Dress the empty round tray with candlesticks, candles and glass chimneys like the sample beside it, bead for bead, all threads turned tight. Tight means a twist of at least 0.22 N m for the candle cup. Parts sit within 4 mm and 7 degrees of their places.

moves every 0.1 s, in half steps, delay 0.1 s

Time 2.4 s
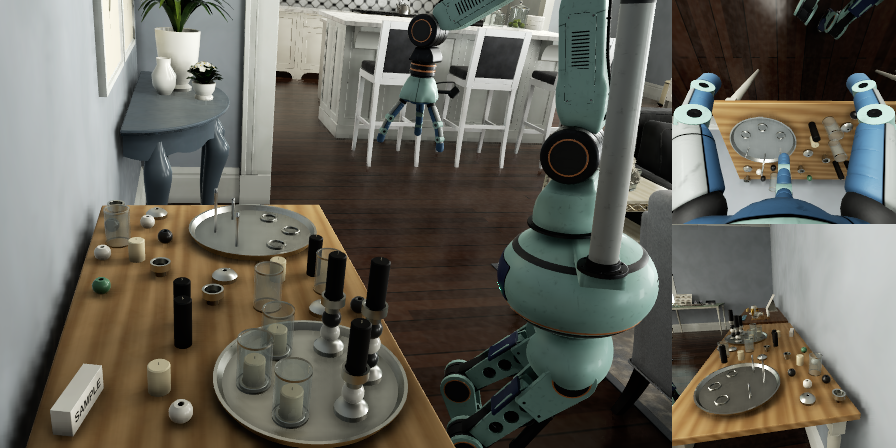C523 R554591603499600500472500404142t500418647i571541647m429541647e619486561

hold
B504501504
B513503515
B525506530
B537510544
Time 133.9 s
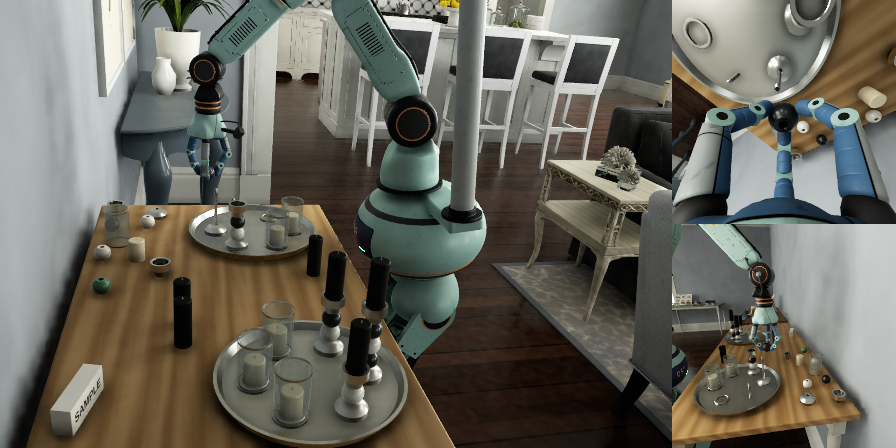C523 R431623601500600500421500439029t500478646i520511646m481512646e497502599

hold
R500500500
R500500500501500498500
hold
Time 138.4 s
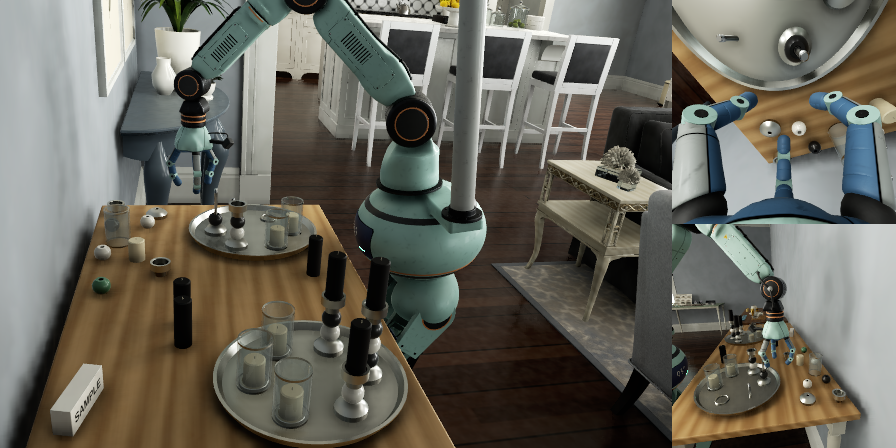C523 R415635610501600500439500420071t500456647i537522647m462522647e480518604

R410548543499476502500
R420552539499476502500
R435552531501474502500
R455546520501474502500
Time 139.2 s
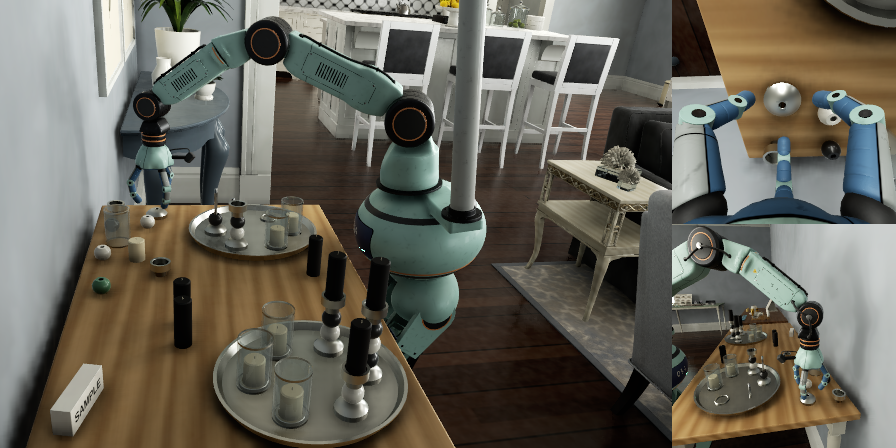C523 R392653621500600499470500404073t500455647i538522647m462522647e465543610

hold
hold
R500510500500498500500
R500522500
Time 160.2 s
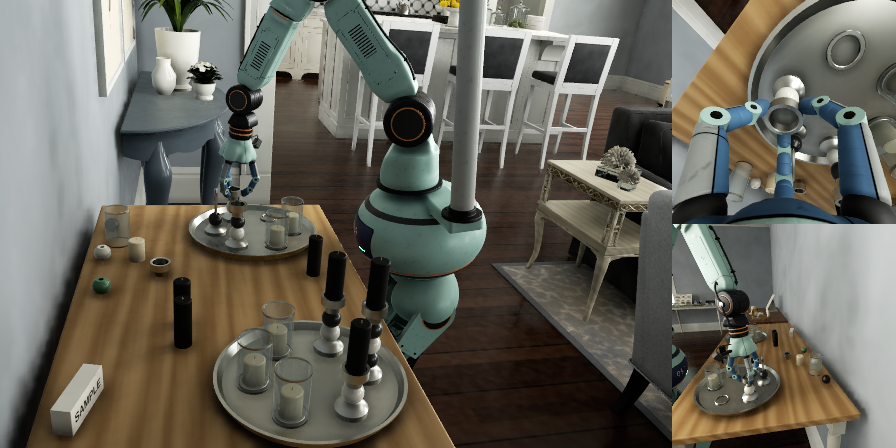C523 R443643623492600502556506417038t500473646i524513646m477513646e493506610

R498502499498500493500t500496500i503502500m496502500
R498500499500500494500i503502500
R498500501499500496500t500497500
R500500500497500495500m498501500
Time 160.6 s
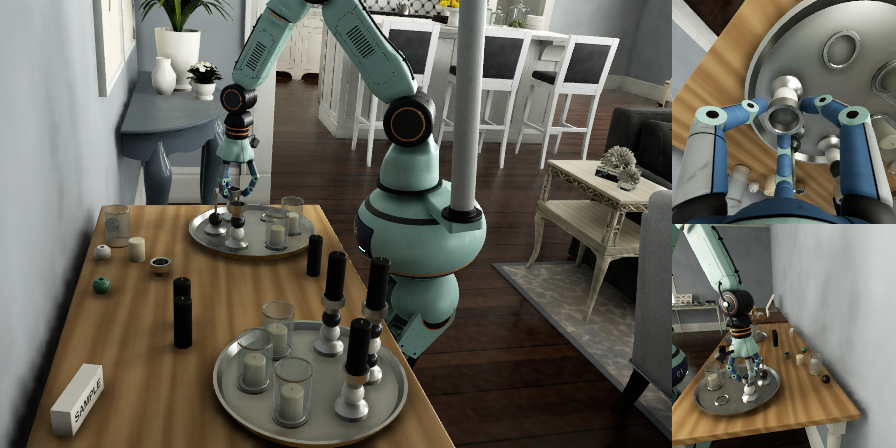C523 R443643623497600501556503417045t500469646i527515646m474515646e491507610

R500500500498500493500t500498500m498501500
Ri501501501m498501501
Rt500498501
hold
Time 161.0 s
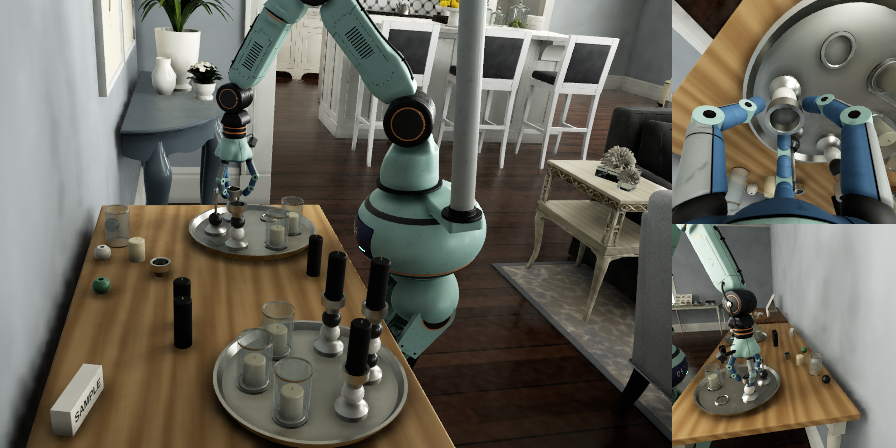C523 R443643623500600500556500417051t500466646i529517647m471517647e491508610

Rt500511501i490494500m510494500
Rt500512500i489494500
Rt500512500i490494500m510494500
Rt500503498i494497497m504498498
Rt500509494i486492492m512493493
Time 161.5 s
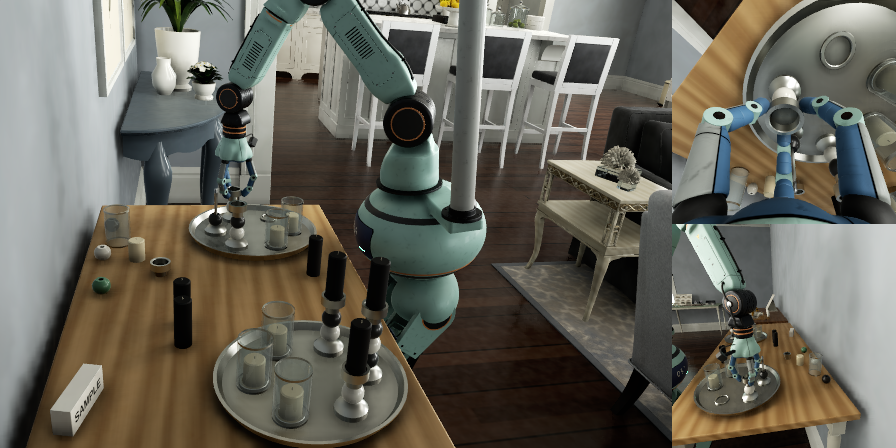C523 R443642623500600500556500417039t500473648i524514648m477513648e491508610

R500502500t500516492i479487488m519489489
Rt500511495i486491493m513493493
Rm512494494
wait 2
R500498500500546500500
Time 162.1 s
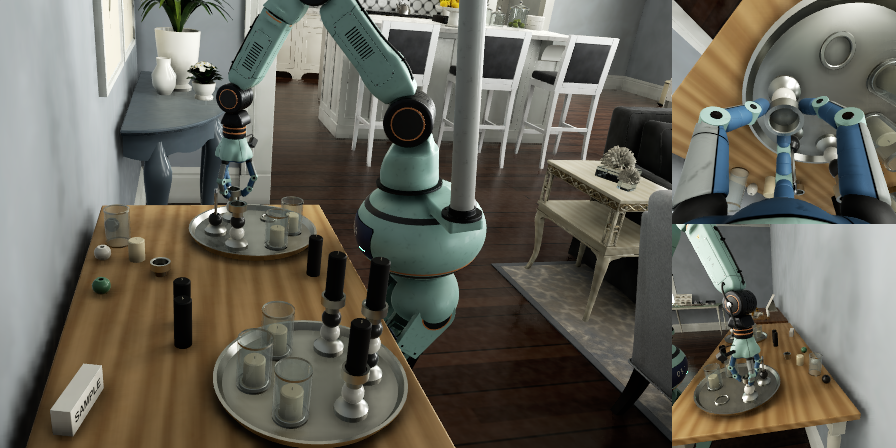C523 R443643623500600500556500417037t500473646i524514646m477513646e490508610

R500498500500592500500
R500498500502608501500t500511496i485491493m513492494
R500498500502612501500t500513495i483490492m515491493
R500498500500608500500t500514494i481489490m517490492
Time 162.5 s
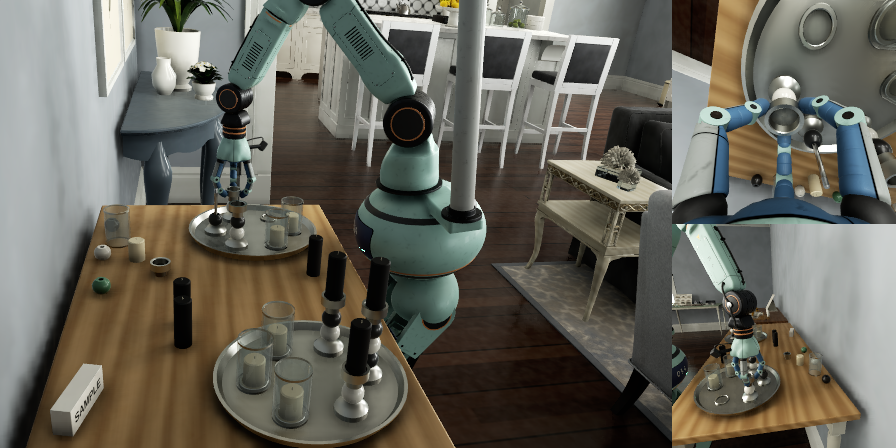C523 R443643623500600501494501400037t500473646i524513646m478513646e490508610

R500498500500608500500t500515494i480489490m518489491
R500498500500610500500
R500498500500612500500
R500498500502610501500
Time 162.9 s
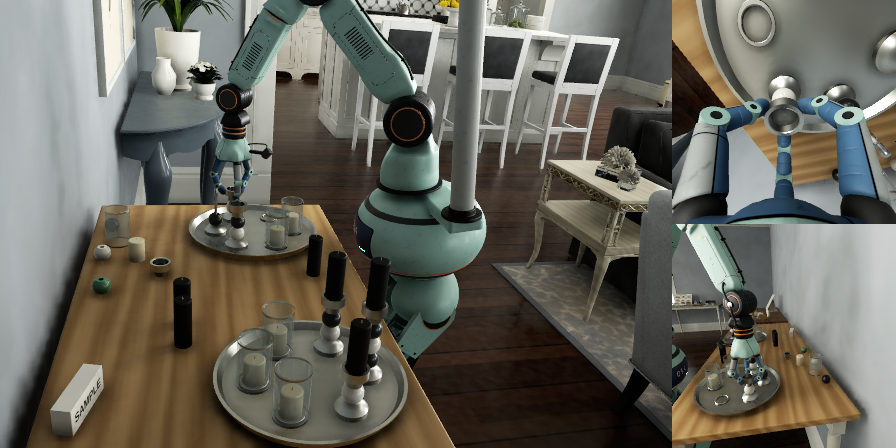C523 R443643624500600500422500437037t500473646i524513646m478513646e490508610

R501498498502608501500
R501498498499610502500
R500498500499610502500
R498498499500610500500
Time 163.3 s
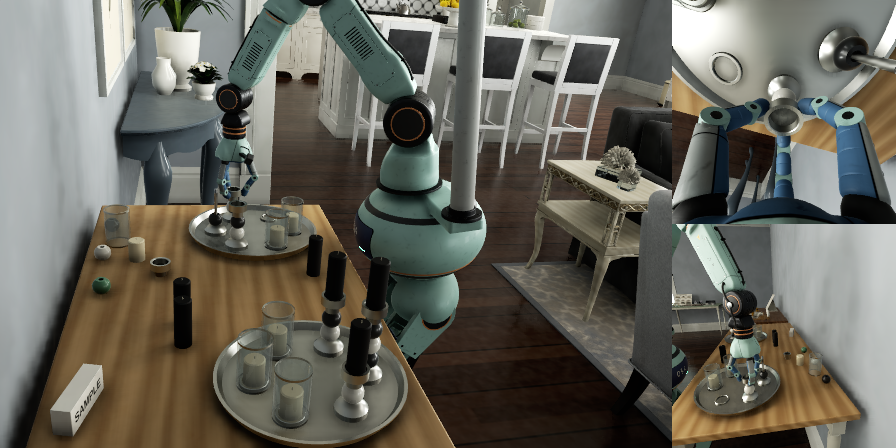C523 R443643624500600500401500515037t500473646i523513646m477513646e490508610

R499498498500608500500
R498498499502612501500
R498498499502610501500
R499498498500610500500
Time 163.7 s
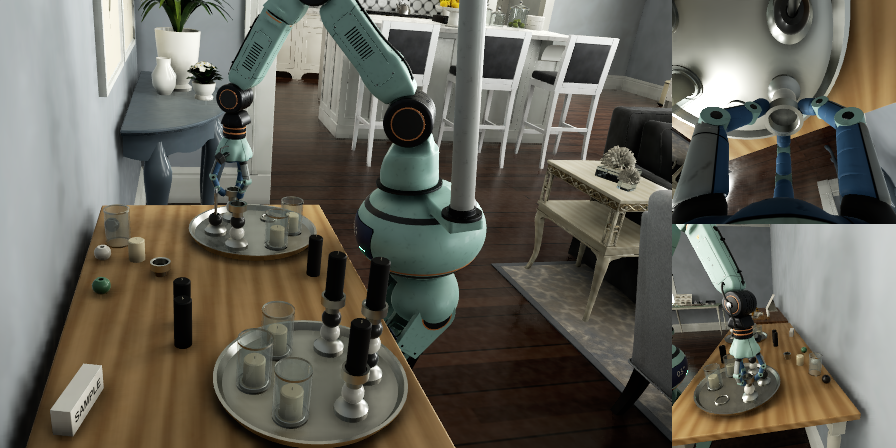C523 R443643624500600500444500583037t500473646i523513646m477513646e490508610

R498498499500608500500
R498498499500612500500
R498498499502610501500
R498498499502610501500
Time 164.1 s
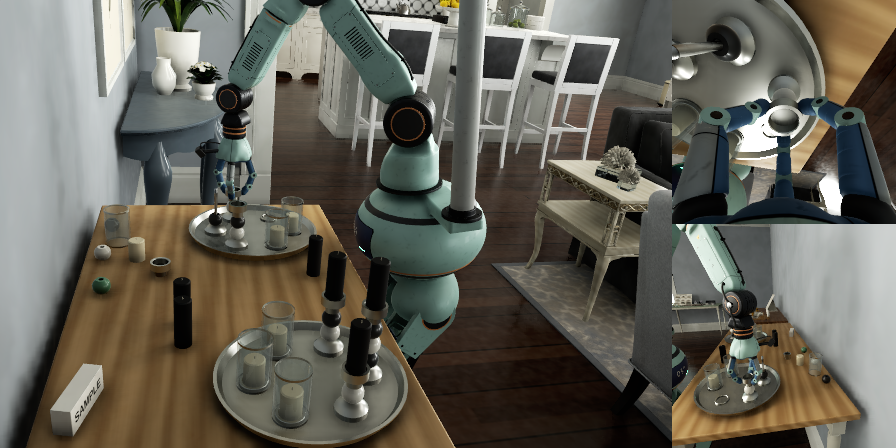C523 R443643624500600500523500597037t500473646i523513646m477513646e490508610

R498498499502610501500
R498498499502610501500
R498498499500610500500
R498498499499612502500
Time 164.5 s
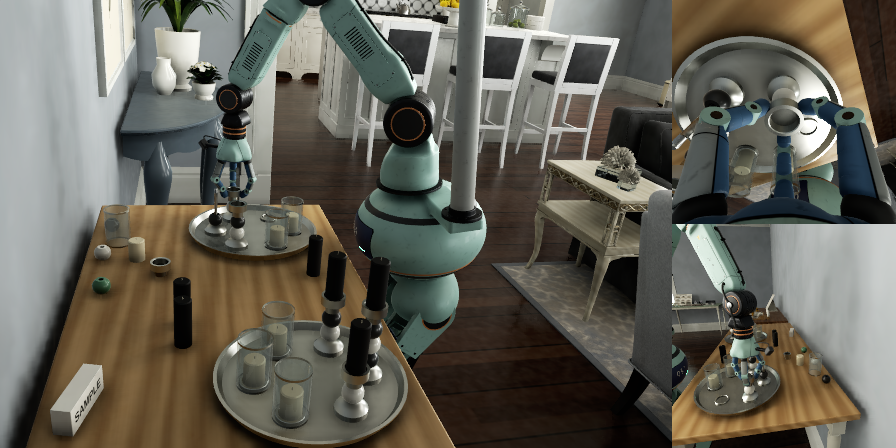C523 R443643623500600500587500549037t500474646i523513646m477513646e490508610

R498498499502602501500
R498498499502564501500
R498498501500522500500
hold
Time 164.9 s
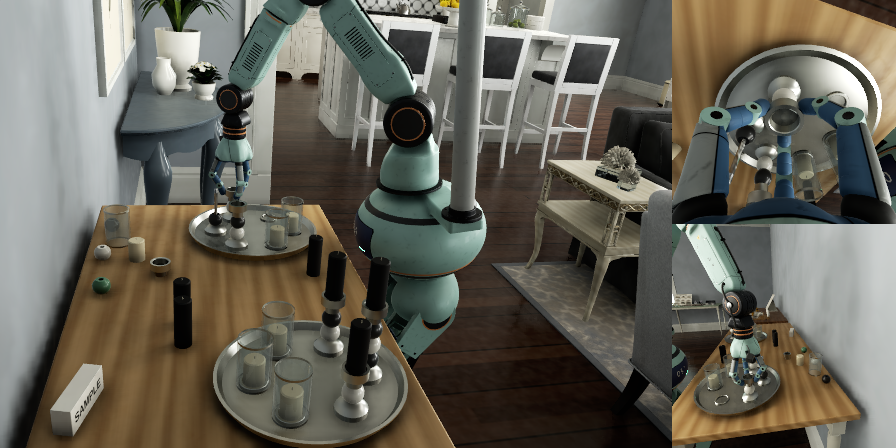C523 R443643623500600500600500491037t500474646i523513646m478513646e490508610

hold
R500498500500482500500t500507497i490494496m509494496
R500498500500462500500t500499500i500499500m501500500
R498498499500434500500t500498500i502501500m498502500
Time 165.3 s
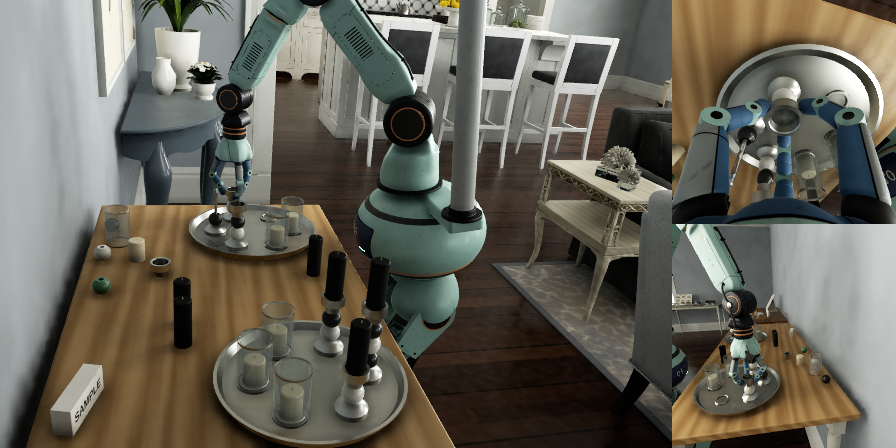C523 R443643623500600500600500500038t500473646i523514646m477513646e490508610

R498498499500408500500t500496500i504502500m497502500
R500500500500398500500t500495500i505502500m496503500
R500500500500398500500t500495500m496503500
R500500500498396499500
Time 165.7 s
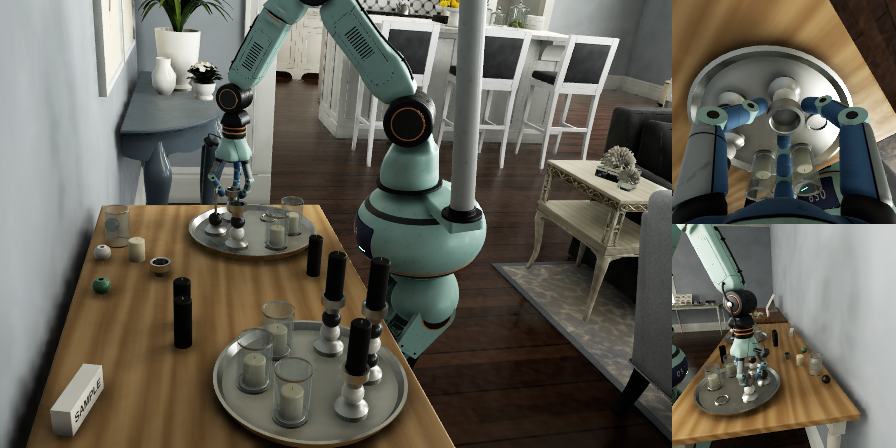C523 R443643623500600500578500562047t500468646i528516647m473516646e490508610

R500500500498396499500m498501500
R502502501500396500500
R502500501500396500500
R500500500500396500500
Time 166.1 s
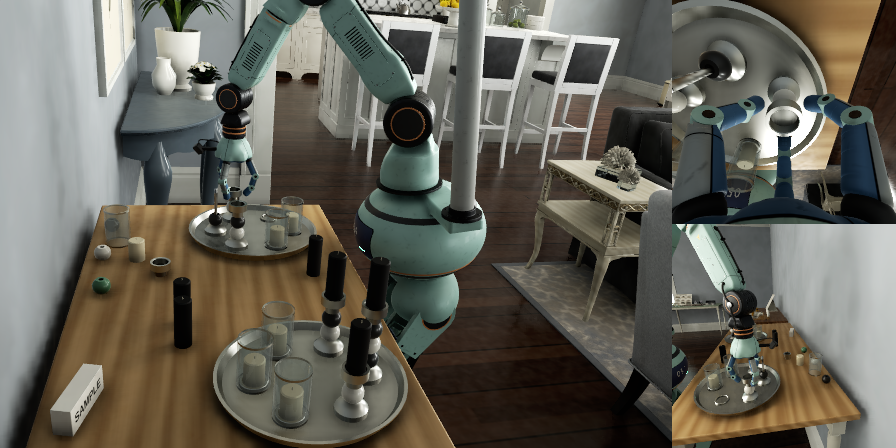C523 R443643623500600500512500599052t500466646i529517647m471517646e490508610

R499500502498396499500
R500500500498396499500
R500500500500394500500
R500500500500396500500
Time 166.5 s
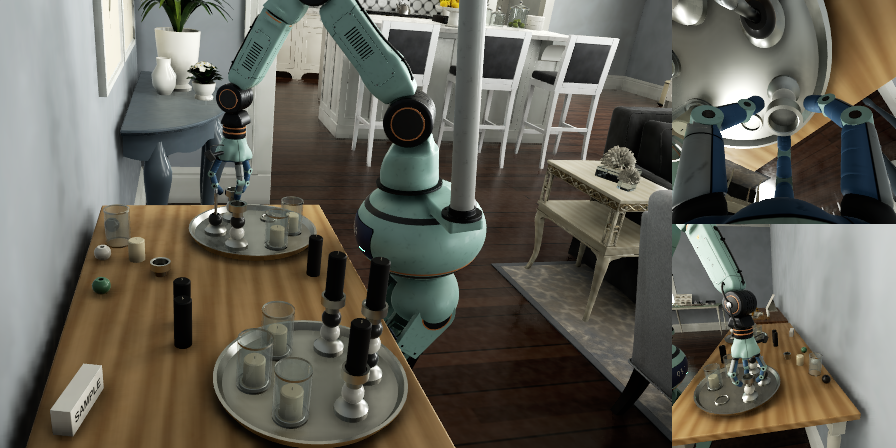C523 R443643623500600500438500578052t500466646i529517647m471517646e490508610

R500500500500396500500
R500500500500396500500
R500500500500396500500
R500500500500396500500
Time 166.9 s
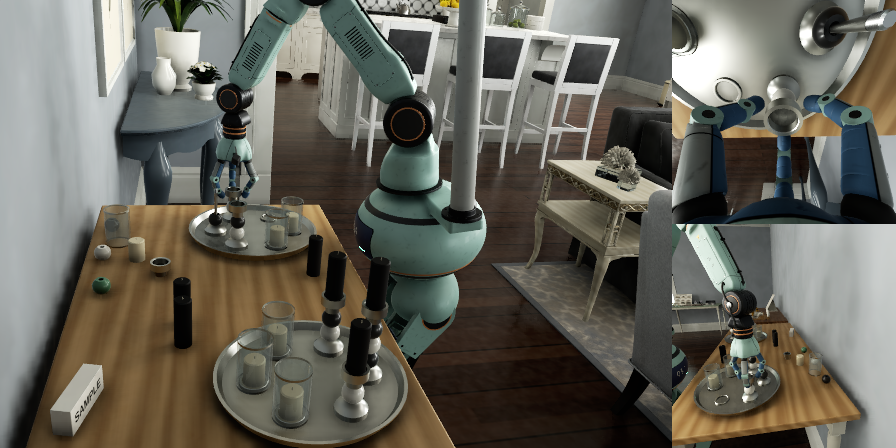C523 R443643623500600500401500512052t500466646i529517647m471517646e490508610

R500500500500396500500
R500500500500396500500
R500500500501398498500
R500500500501398498500
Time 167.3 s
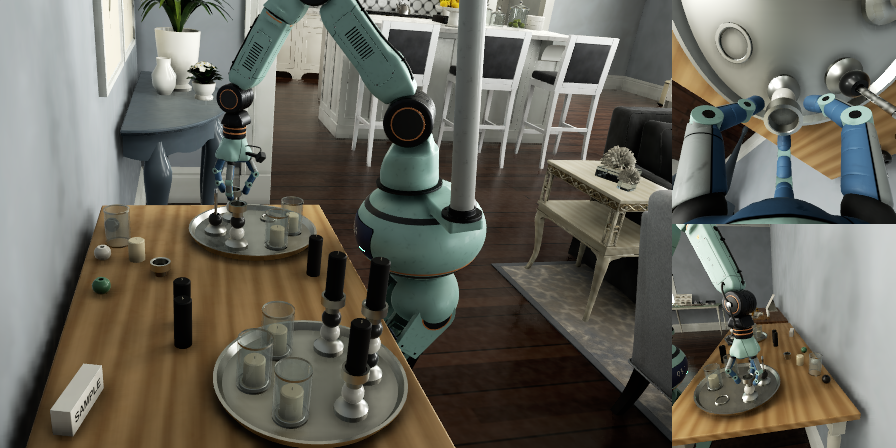C523 R443643624500600500422500438052t500466646i529517647m471517646e490508610

R500500500498398499500
R500500500498398499500
R500500500500398500500
R500500500500396500500
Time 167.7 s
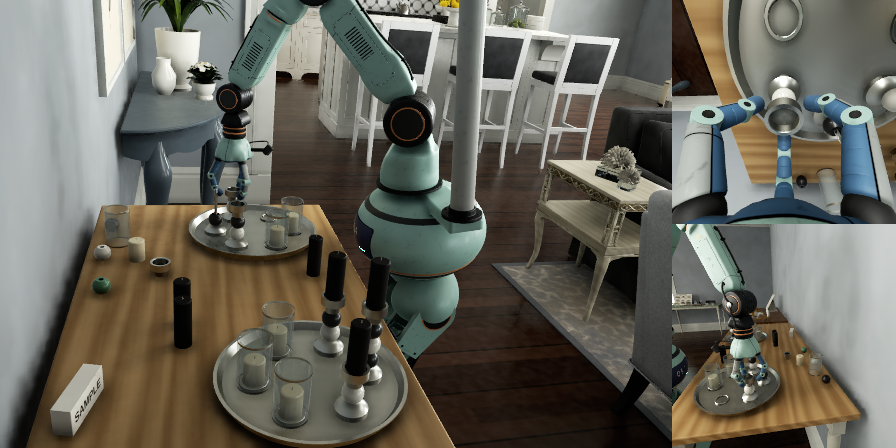C523 R443643624500600500488500401052t500466646i529517647m471517646e490508610

R500500500500396500500
R500500500500396500500
R500500500500398500500
R500500500500416500500
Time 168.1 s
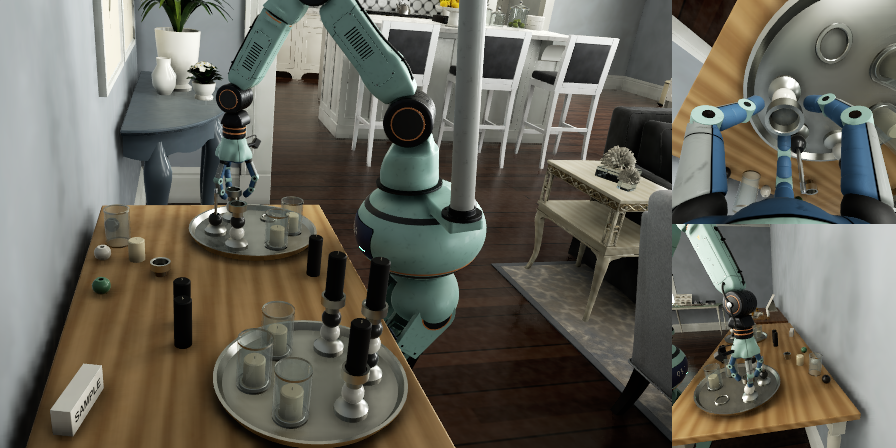C523 R443643624500600500561500421052t500466646i529517647m471517646e490508610

R500500500500436500500t500505500i495497500m505497500
Rt500511500i490494500m510494500
R500500500500508500500i490494500m510494500
R500500500500554500500t500505501i496498500m504497500
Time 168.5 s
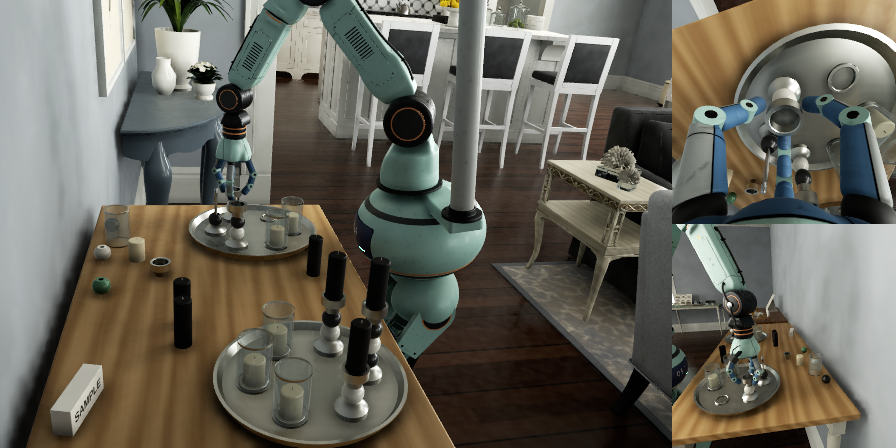C523 R443643624500600500585500448040t500473646i525514647m476514647e490508610

R500500500500592500500t500503498i492497496m506496497
R500502500500608500500t500509495i485493492m513492493
R500502500500608500500t500514492i479489488m519488489
R500500500500610500500t500514494i480490490m518489490
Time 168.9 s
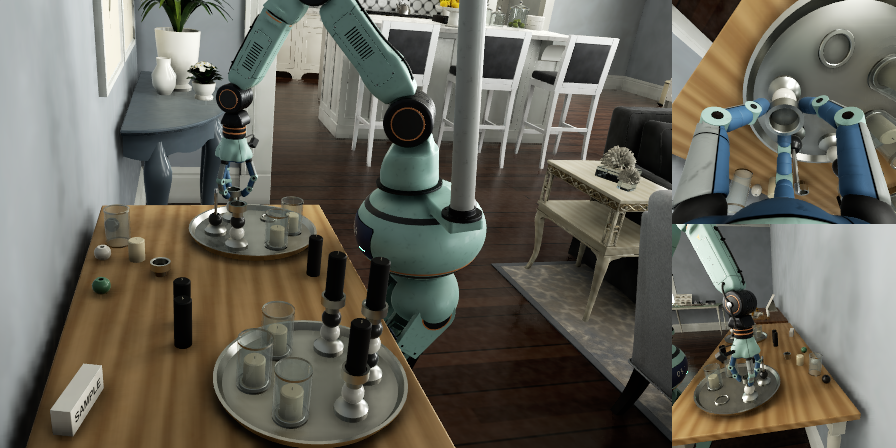C523 R443643624500600500534500406038t500473646i524513646m477513646e490508610

R500498500502608501500
R500498500502610501500
R498498499500610500500i481490491m518490491
R498498499500610500500
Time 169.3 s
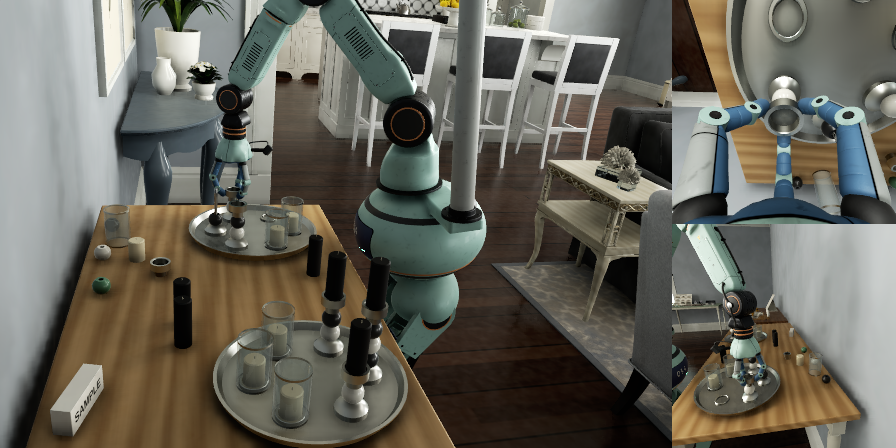C523 R443643624500600500454500411037t500473646i523513646m477513646e490508610

R500498500500608500500
R500498500500610500500
R500498500502610501500
R500498500502610501500
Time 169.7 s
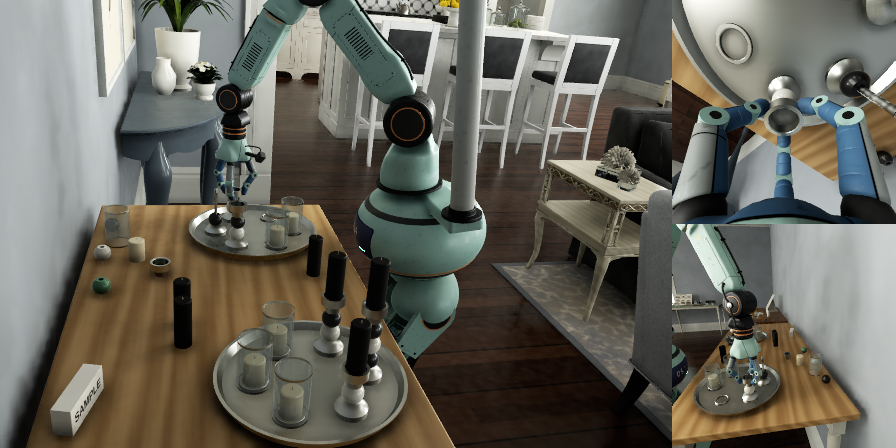C523 R443643624500600500403500474037t500473646i524512646m477513646e490508610

R498498499500608500500
R498498499500610500500
R500498500502608501500
R500498500502610501500
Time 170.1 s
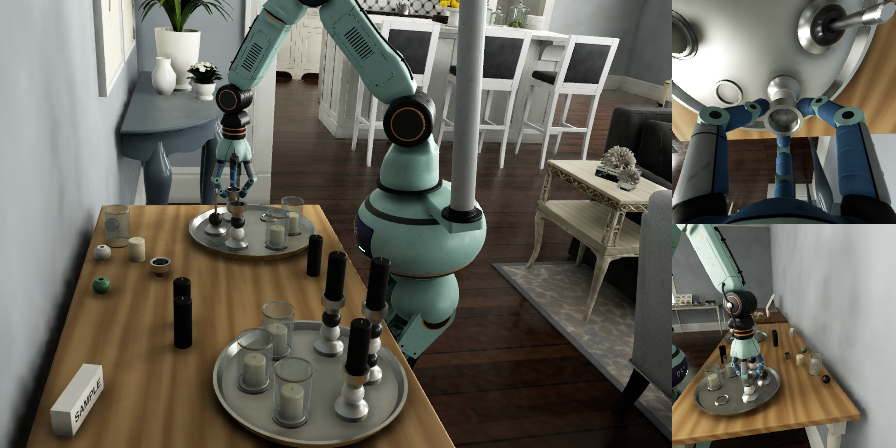C523 R443643624501600500415501553037t500473646i523512646m477513646e490508610

R498498499499612502500
R498498499499610502500
R498498499502610501500
R498498499502610501500
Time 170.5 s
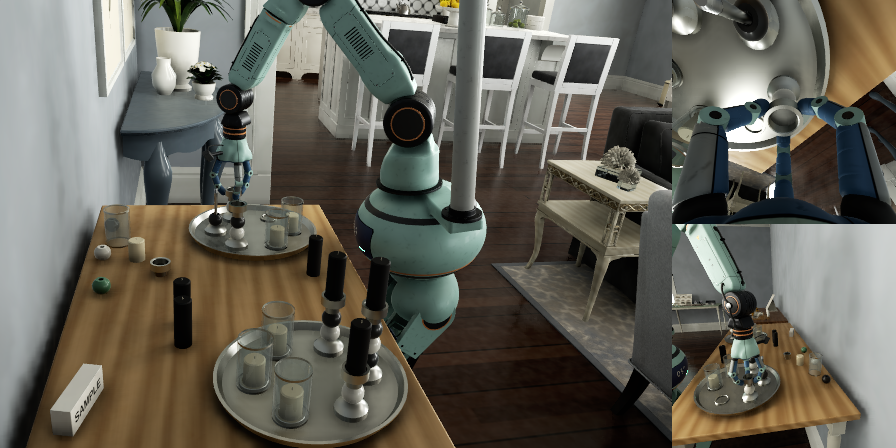C523 R443643624500600500482500598037t500473646i523513646m477513646e490508610

R498498499500608500500
R498498499500610500500
R498498499500608500500
R498498499502610501500
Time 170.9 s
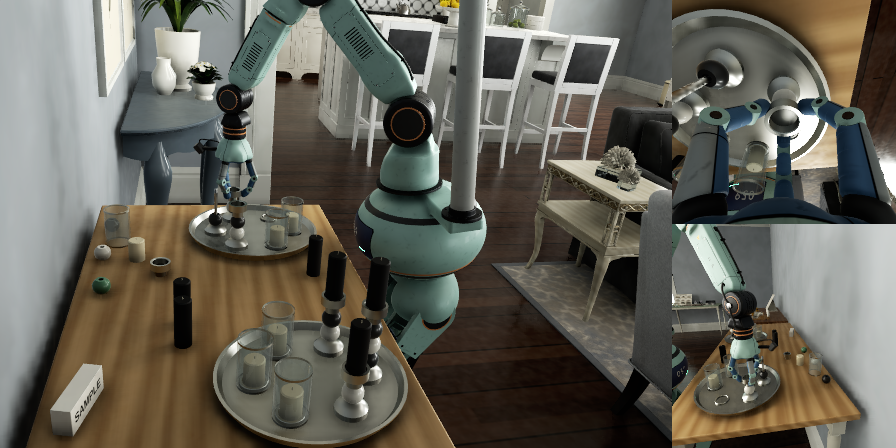C523 R443643624500600500560500580037t500474646i523513646m477513646e490508610

R500498500502612501500
R500498500500610500500
R498500499500600500500
R498498499500562500500
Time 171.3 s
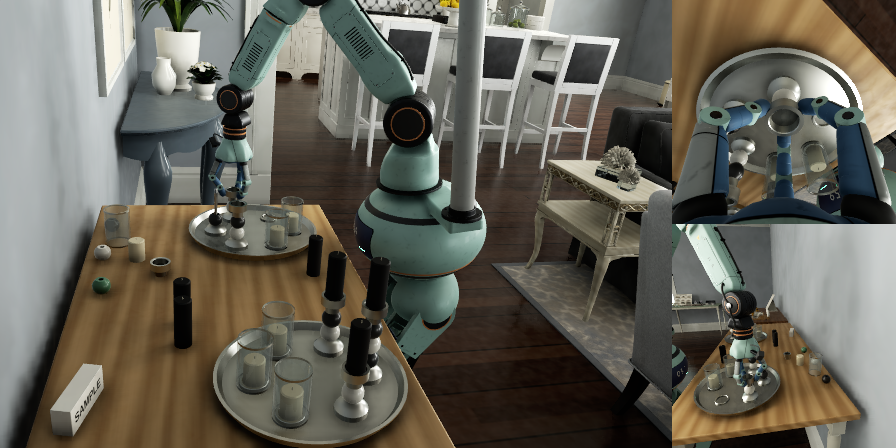C523 R443644624500600500599500511037t500474646i523513646m477513646e490508610

R500498500500524500500
hold
hold
hold
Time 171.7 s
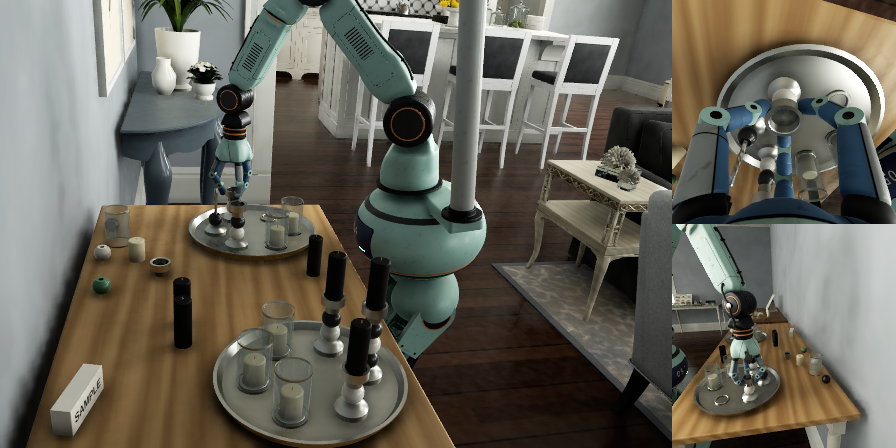C523 R443644624500600500600500491037t500474646i523513646m477513646e490508610

hold
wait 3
R500498500500484500500t500507497i491494496m509494496
R500498500500462500500t500501500i499500500m501500500
R500498500500434500500t500498500i502501500m498502500
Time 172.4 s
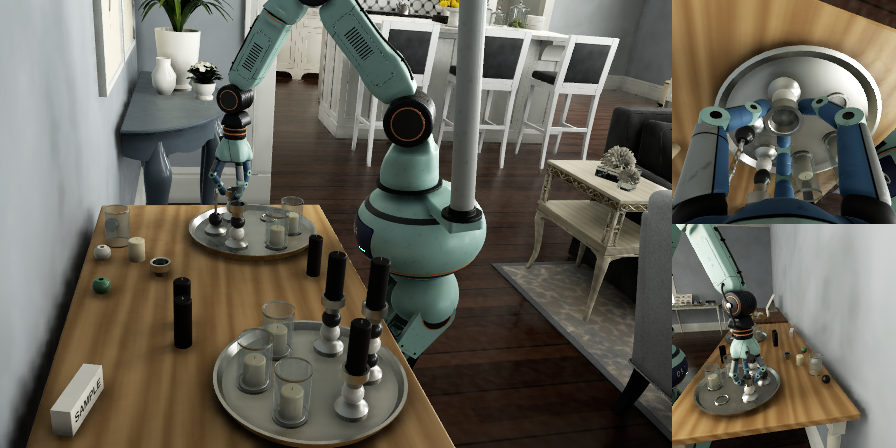C523 R443643624500600500600500505038t500473646i523514646m476513646e490508610

R500498500500410500500t500496500i504502500m497503500
R500498500500398500500t500496500i504501500m497502500
R500500500500398500500
R500500500500398500500t500498500i502501500m498501500
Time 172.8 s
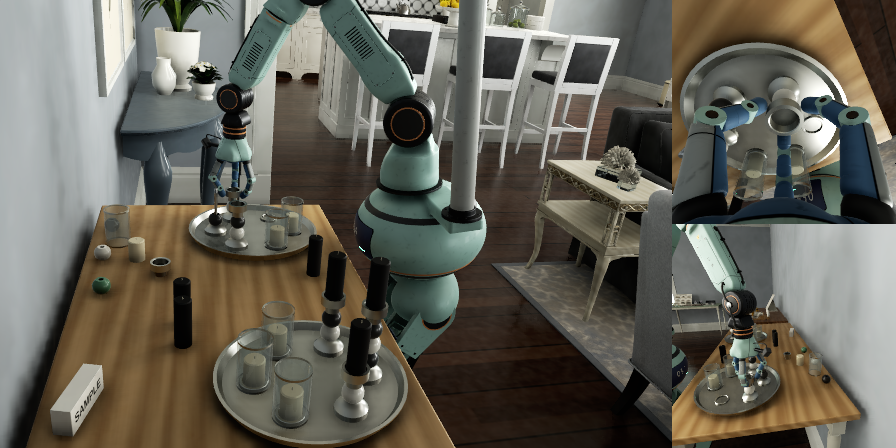C523 R443643624500600500571500570046t500469646i527515646m473516646e490508610

R500500500498398499500t500498500i502501500
R500500500498396499500
R500502500500396500500t500498500m499501500
R500500500500398500500
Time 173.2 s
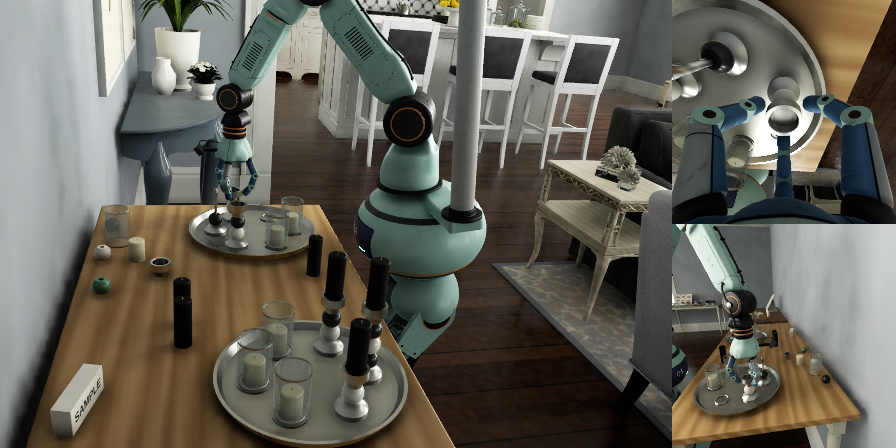C523 R443643624500600500501500600050t500467646i529516646m471516646e490508610

R500500500500398500500t500499500
R500500500500396500500
R500500500500398500500
R500500500500396500500t500500501
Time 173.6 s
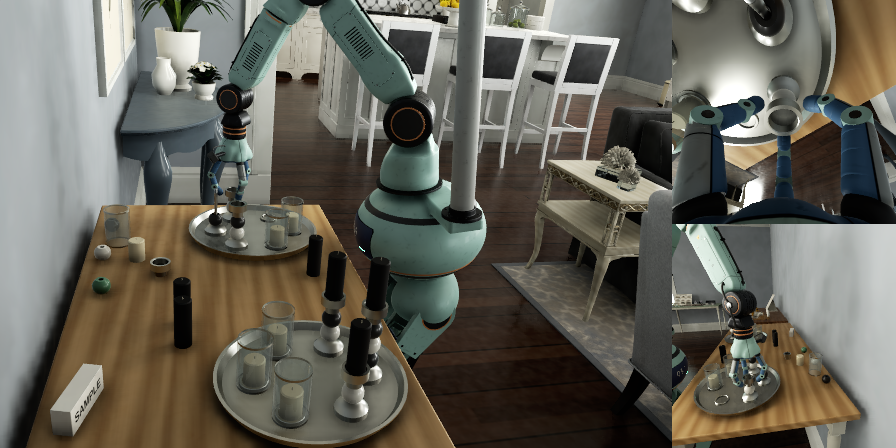C523 R443643624500600500430500572051t500466646i529516646m471517646e490508610

R500500500500398500500
R500500500501396498500
R500500500501396498500
R500500500498398499500
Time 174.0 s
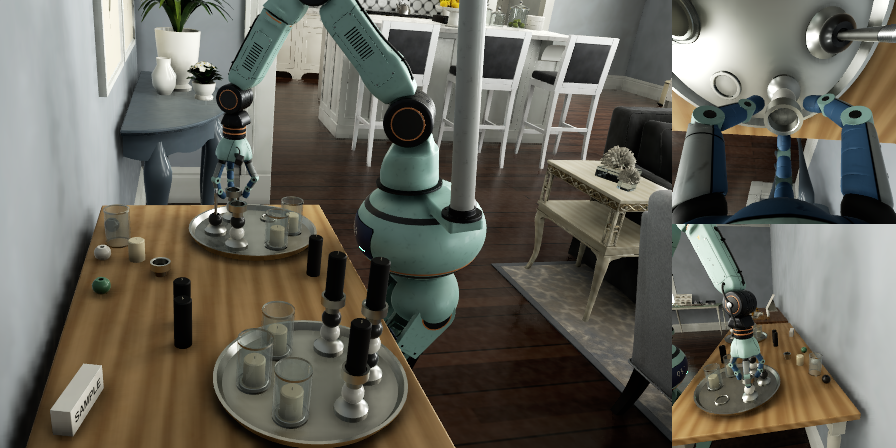C523 R443643624500600500400500501051t500466647i529516646m471517646e490508610

R500500500498398499500
R500500500500398500500
R500500500500396500500
R500500500500396500500
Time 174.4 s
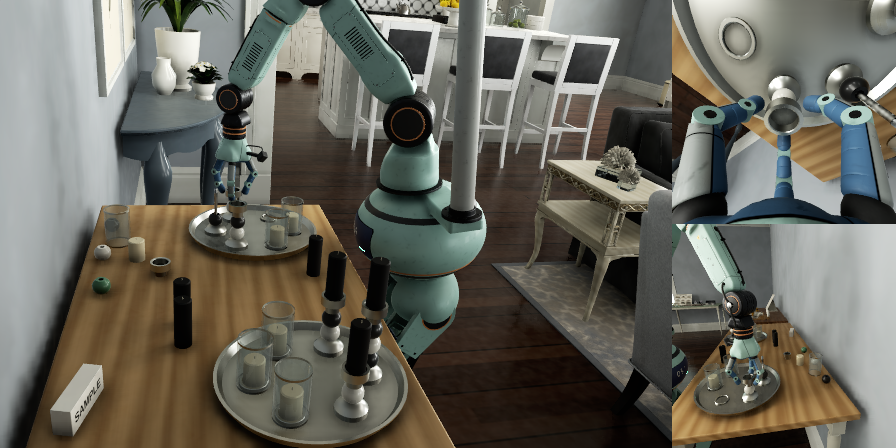C523 R443643624500600500428500431051t500466647i529516646m471517646e490508610

R500500500500398500500
R500500500500396500500
R500500500500398500500
R500500500500396500500
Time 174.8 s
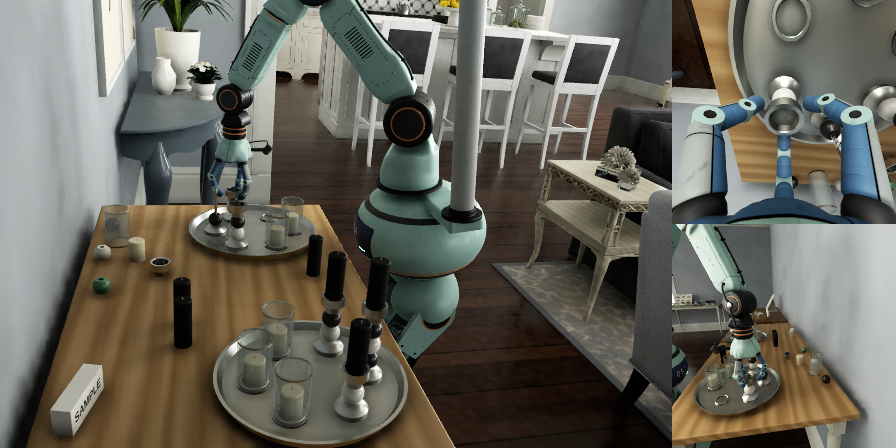C523 R443643624500600500498500400051t500466647i529516646m471517646e490508610

R500500500500398500500
R500500500500396500500
R500500500500400500500
R500500500500414500500
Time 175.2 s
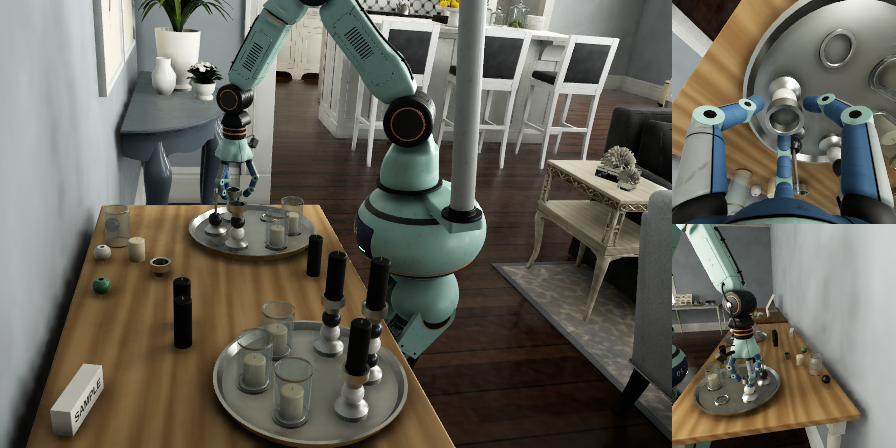C523 R443643624500600500568500427051t500466647i529516646m471517646e490508610

R500500500500436500500t500506500i495498500m505497500
R500500500500472500500t500512500i490495500m510494500
R500500500500510500500t500513500i490495500
R500500500500554500500t500506500i494497500m506497500
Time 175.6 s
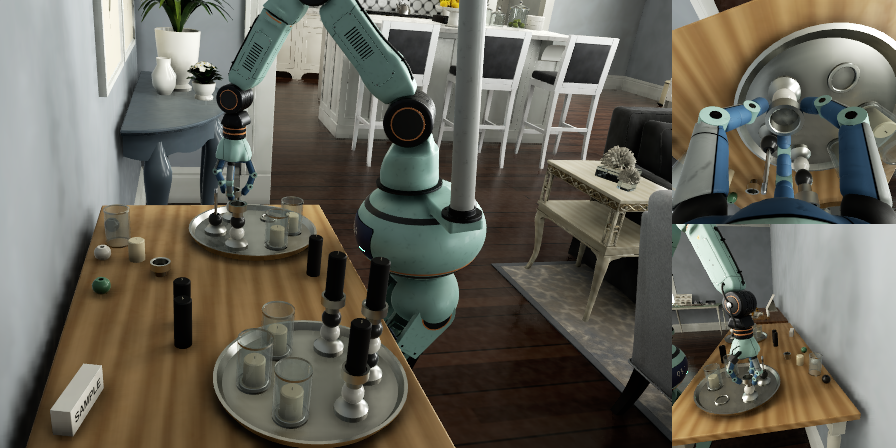C523 R443643624500600500583500445040t500473648i525514647m476514647e490508610

R500500500500590500500t500506497i493496497m507496497
R502502501500608500500t500512494i484491493m514491493
R500502500500612500500t500517491i478488488m521487488
R500500500500610500500t500517492m520488489
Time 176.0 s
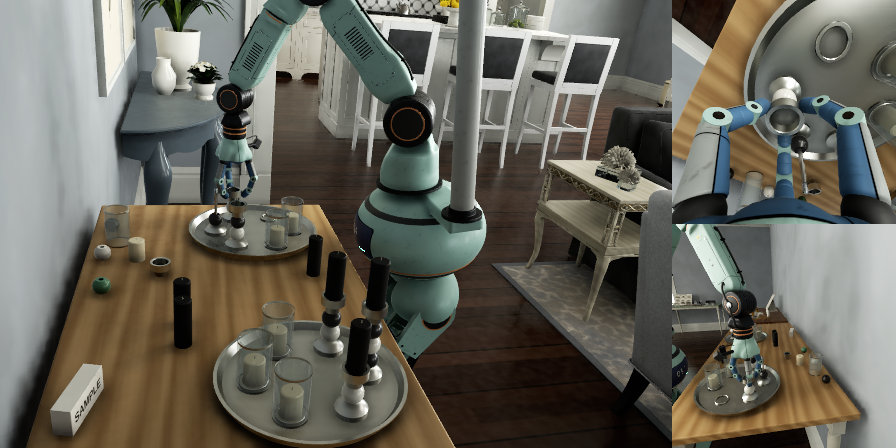C523 R443643624500600500524500403038t500474647i524514647m477514647e490508610

R500500500500610500500
R501498498500608500500i479489490
R501498498500610500500
R500500500500612500500
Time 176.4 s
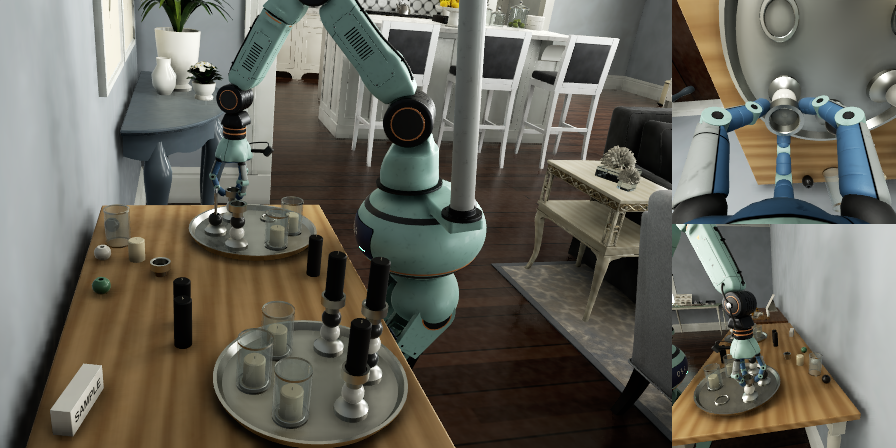C523 R443643624500600500445500417038t500474646i524513646m476513646e490508610

R500498500500610500500
R498498499502608501500
R498500499502608501500
R498498499500610500500
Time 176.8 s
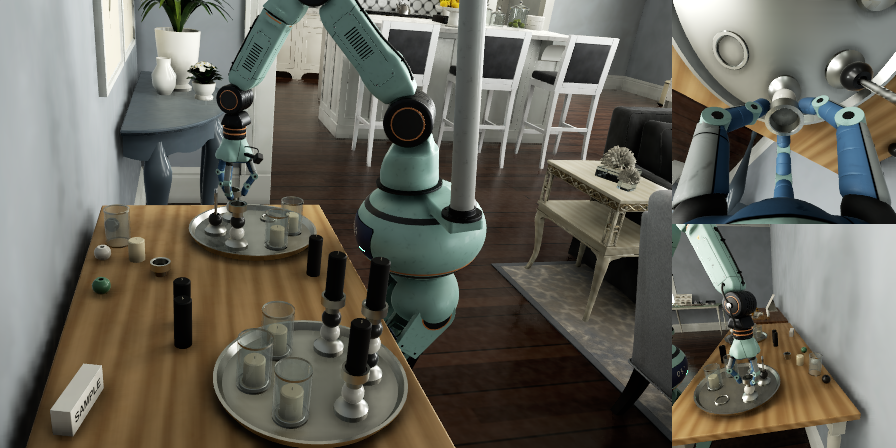C523 R443644624500600500401500484038t500474646i524513646m477513646e490508610

R498498499500612500500
R498500499500610500500
R498498499500610500500
R498498499502610501500
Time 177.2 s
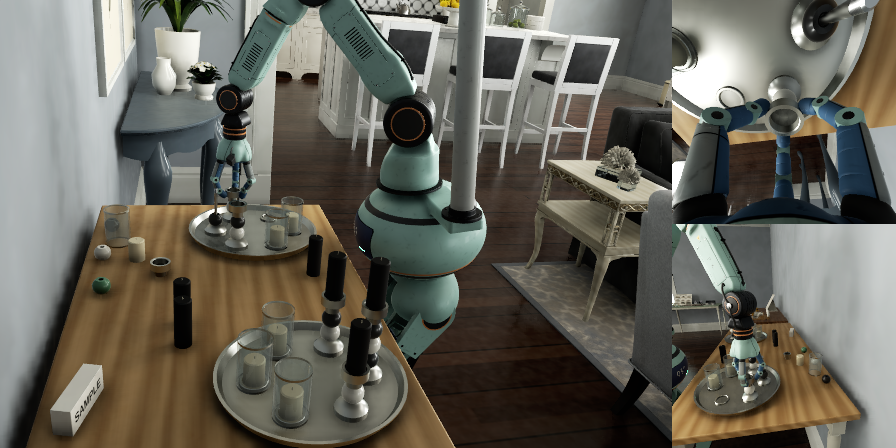C523 R443644624500600500421501562038t500474646i524513646m476513646e490508610

R498500499502612501500
R498498499500612500500m520491490
R498498501500610500500
R498500501502610501500
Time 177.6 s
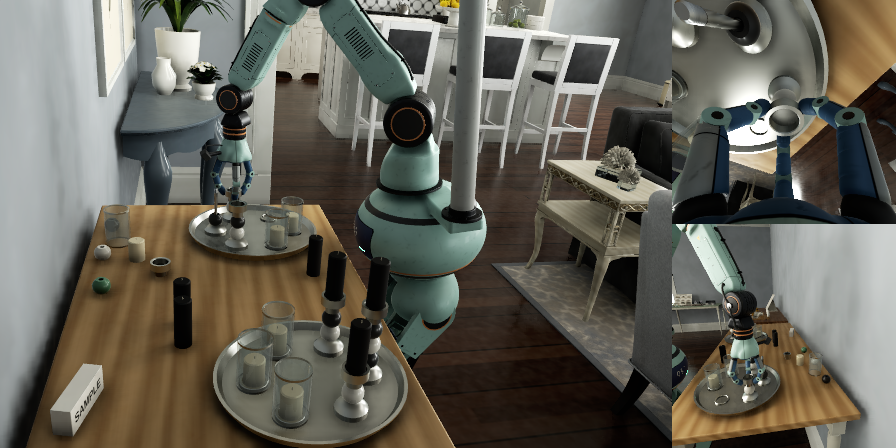C523 R443644623500600500493500600038t500474646i523514646m476513646e490508610

R499498502502608501500
R499498502500608500500
R499500502500610500500
R499498502502610501500
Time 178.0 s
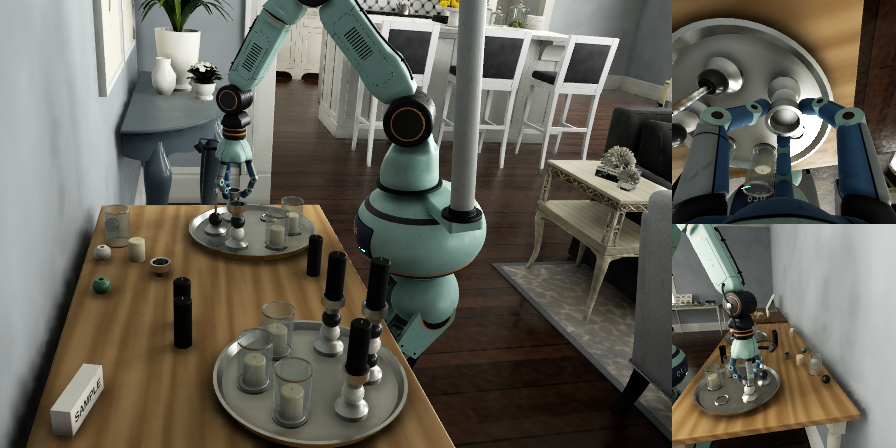C523 R443644623500600500568500573038t500474646i523514646m476513646e490508610

R500498500502610501500
R500500500500610500500
R499500502500604500500
R500498500500562500500
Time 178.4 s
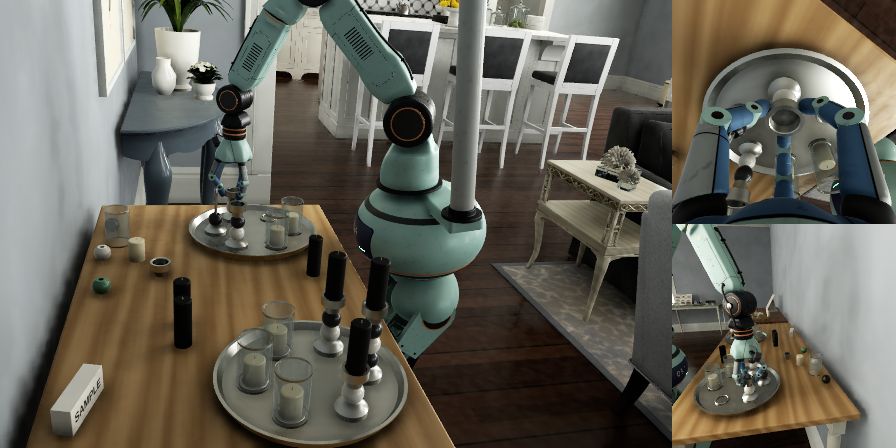C523 R443644624500600500600500500038t500474646i523514646m476514646e490508610

R500498500500522500500
hold
hold
R502498501500482500500t500512495i485491493m516492493
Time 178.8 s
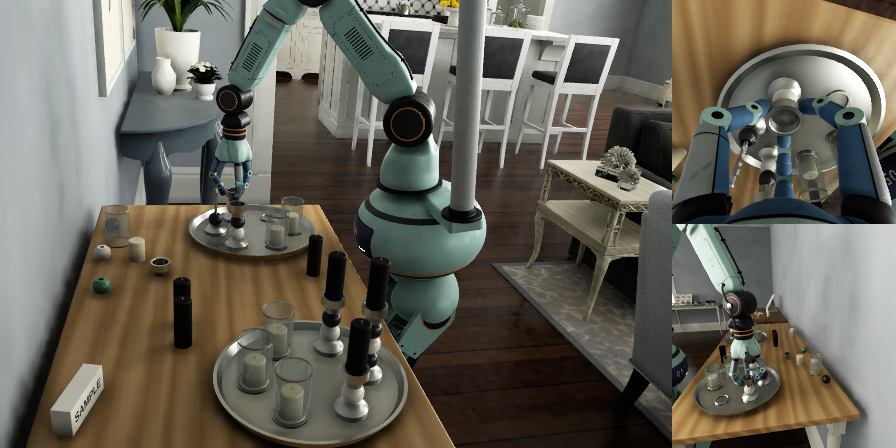C523 R443644624500600500600500491038t500474646i524514646m476514646e490508610

R502498501500462500500t500504499i495497498m506497498
R500498500500434500500t500499500i501500500m499501500
R500500500500410500500t500497500i503501500m498502500
R500500500500398500500t500495500i504502500m496503500
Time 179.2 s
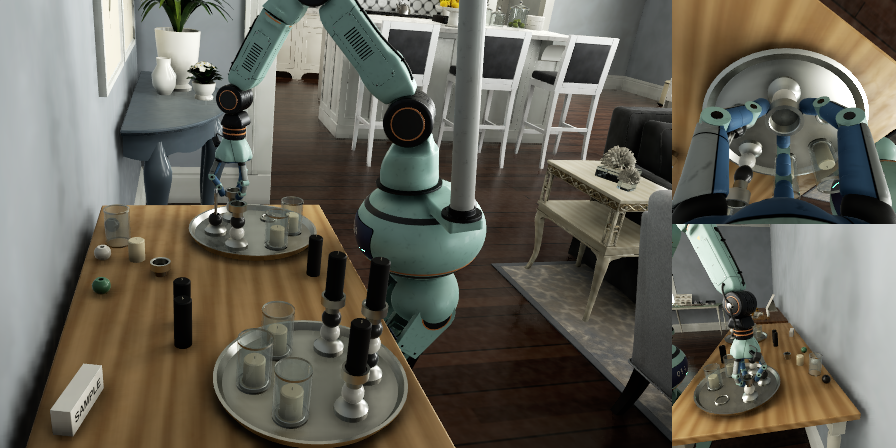C523 R443644624500600500593500537041t500472646i525515646m474514646e490508610

R500500500500396500500t500493500i505502500m495503500
R500500500498396499500t500495500m497502500
R500500500498396499500
R500500500500398500500
